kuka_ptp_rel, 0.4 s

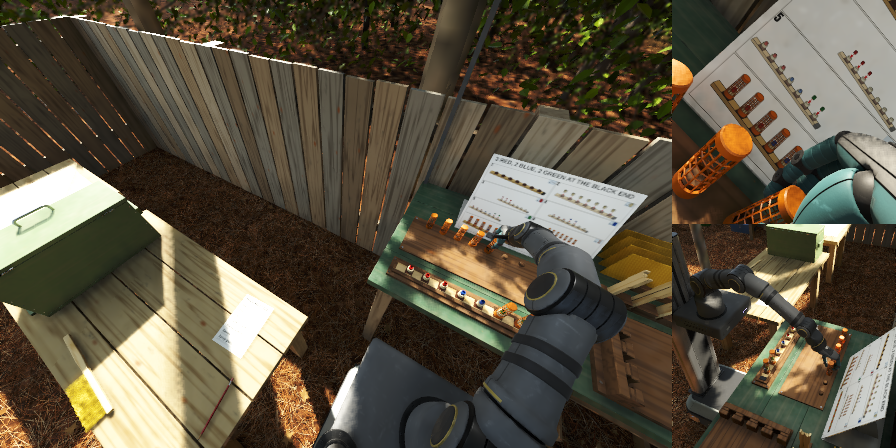R joints 13 60 9 62 -4 19 -7, 692 -55 60, 3 0 -100, 100 0 3, 17, tips 13 23 104, 21 53 105, 5 54 106. Torso joints 578. Base. Camera 6 198 725, 54 33 -77, 52 -86 0

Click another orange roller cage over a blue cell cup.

PTP_REL {A1 1.50, A2 -9.73, A3 0.67, A4 9.99, A5 0.45, A6 -0.20, A7 -0.02}
GRIP(2.4)
SET_thumb({thumb_x -0.8, thumb_y 1.3, thumb_z 0.5})
SET_index({index_x -1.2, index_y -3.0, index_z -0.6})
SET_middle({middle_x 0.1, middle_y -1.5, middle_z -0.4})
